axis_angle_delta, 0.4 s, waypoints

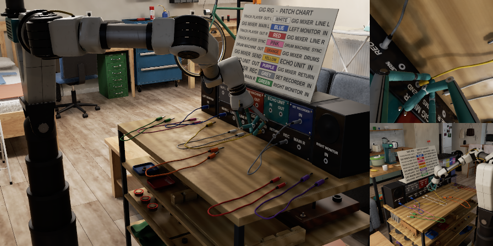R 718 -233 16, 37 0 -93, -36 92 -14, 27, tips 0 -9 175, -38 -22 122, -5 5 173. Base. Camera -212 -1421 569, 45 84 -31, 88 -48 -2

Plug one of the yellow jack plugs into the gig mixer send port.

position: 1.6 0.0 0.2; rotation: -0.31 -0.55 0.78 0.1; gripper: 2.4; thumb: 0.0 0.1 0.1; index: 0.0 0.1 0.0; middle: 0.1 -0.4 -0.2
base: 0.0 0.0 0.0
